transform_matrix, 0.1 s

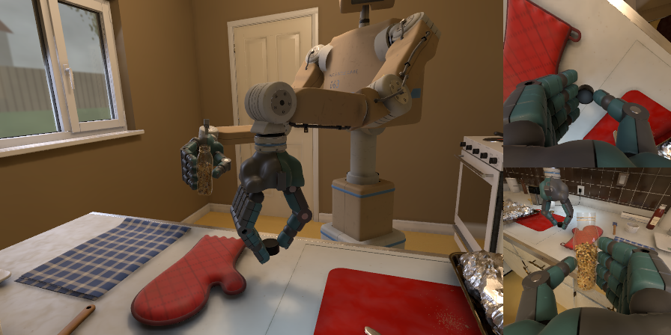R 680 55 1058, 31 90 -29, 95 -30 8, 37, tips 0 -33 180, 43 30 184, 14 30 184, -14 30 184, -43 30 184. L 646 429 990, 2 -2 -100, -98 22 -2, 27, tips 0 25 178, 43 -28 183, 14 -28 183, -14 -28 183, -43 -28 183. Camera 889 921 1259, -38 -90 -22, -92 40 -5
right matrix: 0.017 0.950 0.311 0.680 0.303 -0.301 0.904 0.055 0.953 0.079 -0.293 1.058; gripper: 0.037; thumb: 0.000 -0.033 0.180; index: 0.043 0.030 0.184; middle: 0.014 0.030 0.184; ring: -0.014 0.030 0.184; little: -0.043 0.030 0.184
left matrix: -0.215 -0.976 0.017 0.646 -0.976 0.215 -0.020 0.429 0.016 -0.021 -1.000 0.990; gripper: 0.027; thumb: 0.000 0.025 0.178; index: 0.043 -0.028 0.183; middle: 0.014 -0.028 0.183; ring: -0.014 -0.028 0.183; little: -0.043 -0.028 0.183

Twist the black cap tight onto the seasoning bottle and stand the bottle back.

right matrix: 0.017 0.950 0.311 0.681 0.302 -0.302 0.904 0.055 0.953 0.079 -0.292 1.058; gripper: 0.022; thumb: 0.000 -0.008 0.172; index: 0.043 0.019 0.181; middle: 0.014 0.019 0.181; ring: -0.014 0.019 0.181; little: -0.043 0.019 0.181
left matrix: -0.276 -0.961 0.023 0.654 -0.958 0.273 -0.089 0.393 0.079 -0.047 -0.996 1.020; gripper: 0.012; thumb: 0.000 0.009 0.172; index: 0.043 -0.019 0.180; middle: 0.014 -0.019 0.180; ring: -0.014 -0.019 0.181; little: -0.043 -0.020 0.180
